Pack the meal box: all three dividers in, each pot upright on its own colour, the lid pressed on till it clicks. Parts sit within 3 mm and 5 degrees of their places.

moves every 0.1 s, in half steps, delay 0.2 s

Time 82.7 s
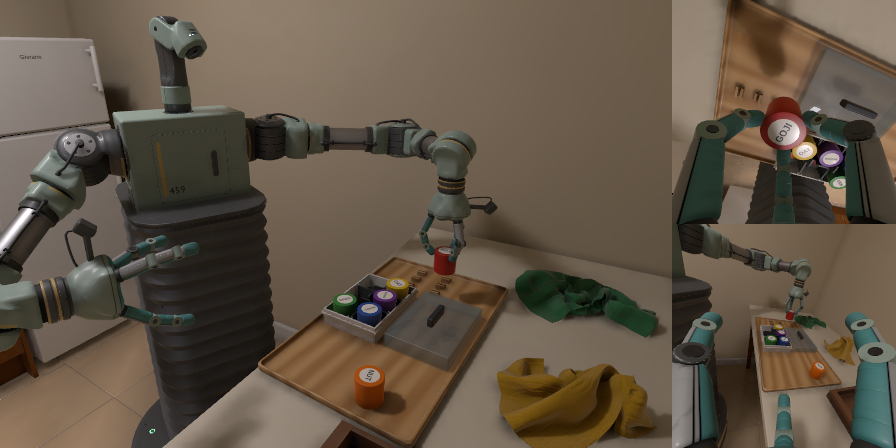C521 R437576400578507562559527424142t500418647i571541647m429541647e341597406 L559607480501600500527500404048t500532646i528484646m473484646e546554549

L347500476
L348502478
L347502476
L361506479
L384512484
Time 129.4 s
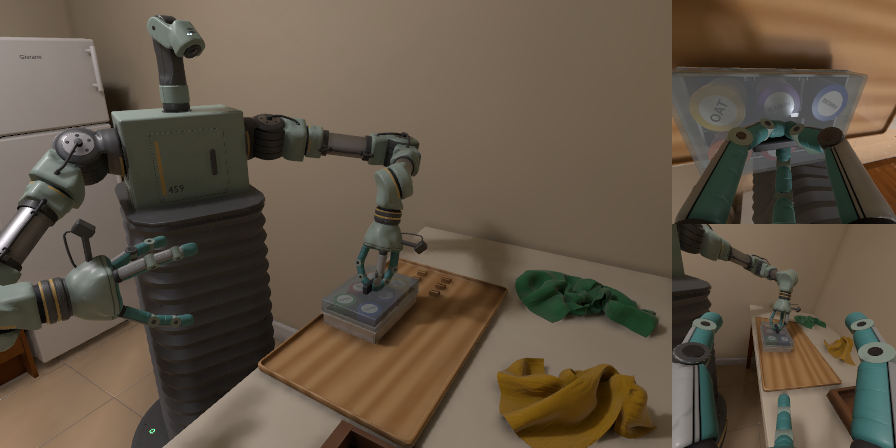C521 R437577400578507562559527424142t500418647i571541647m429541647e341597406 L523621466484597484496483402005t500506645i505498644m483489645e545562545

L499492503
hold
Lm531519478
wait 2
L498496501t500488493i485508489m517510491
Lt500499500i499500500m501500500
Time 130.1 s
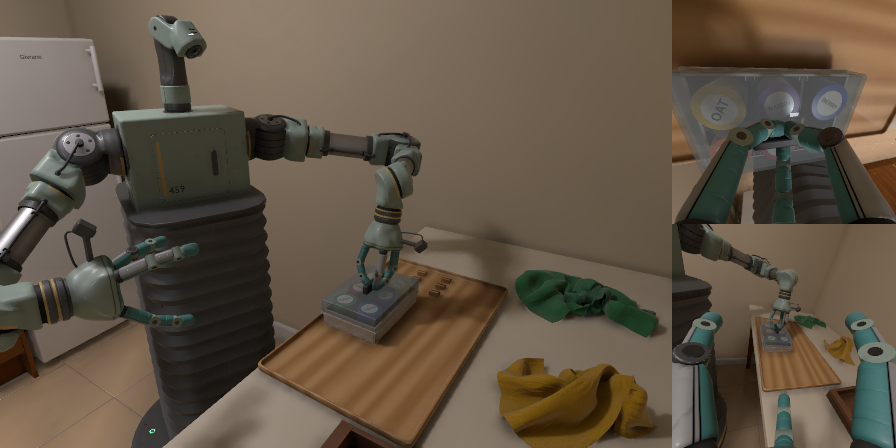C521 R437576400578507562559527424142t500418647i571541647m429541647e341597406 L523621466485597483496483402009t500508646i507497646m481488646e545561545

L498498501t500501500i501499500m499499500
Lt500503500i502499500m498499500
Lt500503499i503498499m498499499
L498494501t500511500i510494500m494497500
L499466503t500515500i513491501m490495500
L497430503499500498500t500513501m492497501
L492392507499498492500m497499500
L484368514500498483500i503498501m502502501
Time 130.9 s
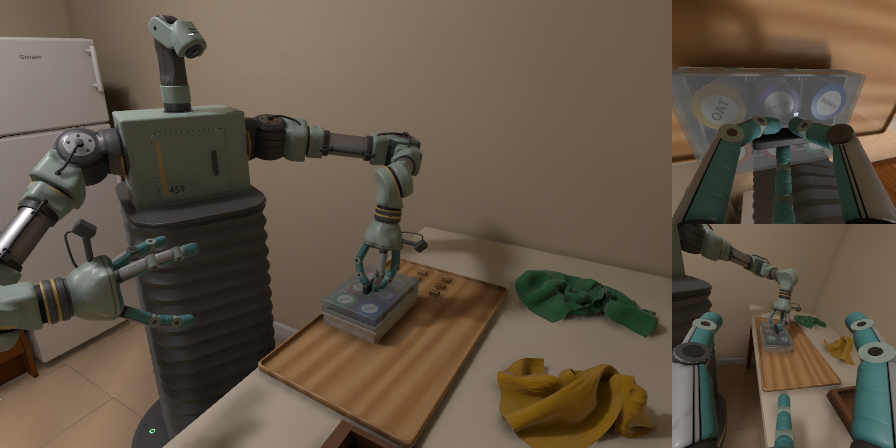C521 R437576400578507562559527424142t500418647i571541647m429541647e341597406 L523619466485597484496483402031t500520646i517491646m474484646e546560545

L472356523502498470500m505503500
L465356532503498461500m506504500
L463374532502496459500
L468398528502496463500
L480432520501496474500
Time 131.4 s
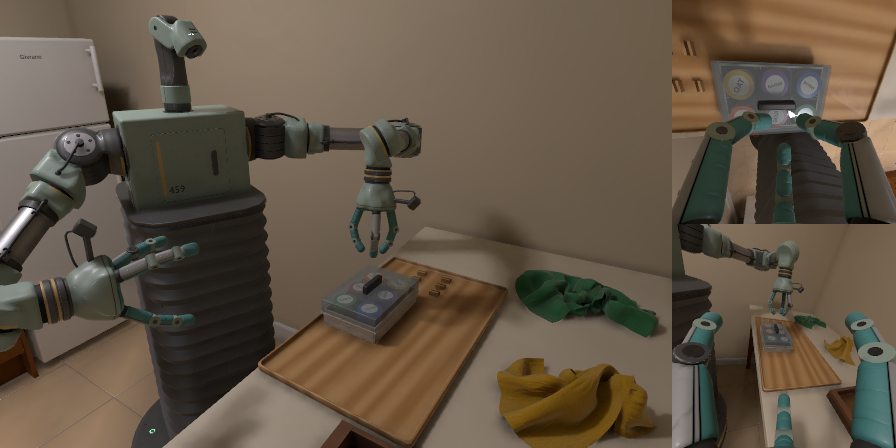C521 R437576400578507562559527424142t500418647i571541647m429541647e341597406 L519594470501599484494484402035t500525646i521488647m477487647e547548542

hold
hold
hold
hold
hold
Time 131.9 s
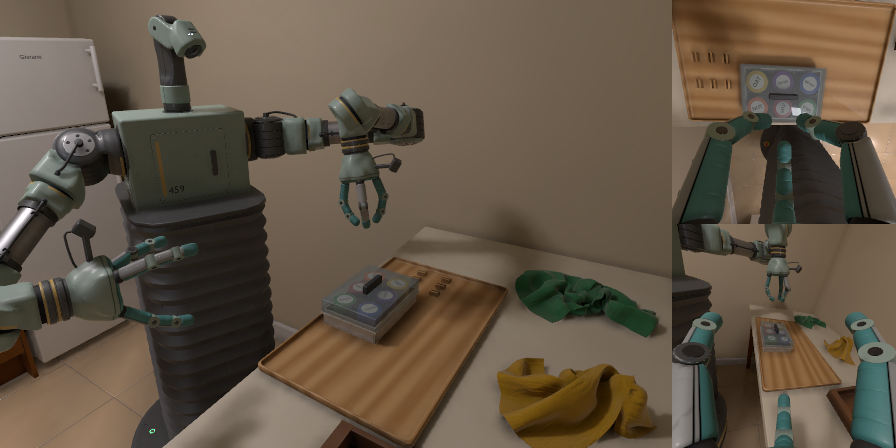C521 R437576400578507562559527424142t500418647i571541647m429541647e341597406 L517583473515598485494485401034t500525646i521488647m478488646e547542538

hold
hold
hold
hold
hold
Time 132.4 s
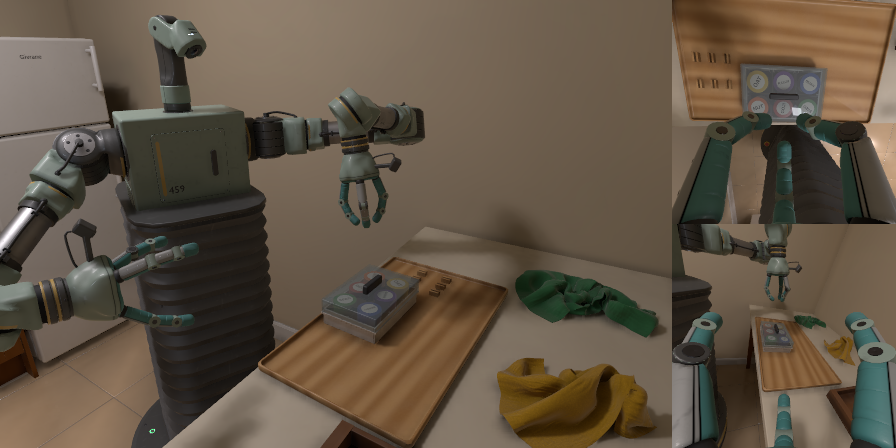C521 R437576400578507562559527424142t500418647i571541647m429541647e341597406 L517583473515598485494486401034t500525646i521488647m478488646e547542538

hold
hold
hold
hold
hold
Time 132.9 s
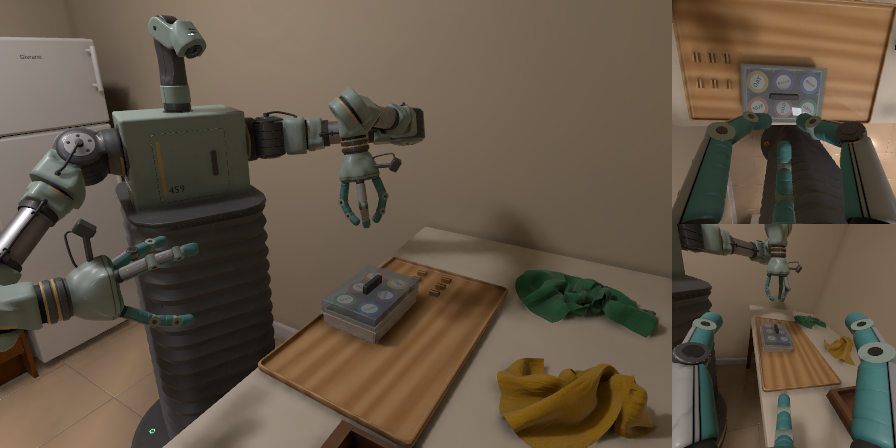C521 R437576400578507562559527424142t500418647i571541647m429541647e341597406 L517583473515598485494486401034t500525646i521488647m478488646e547542538

done
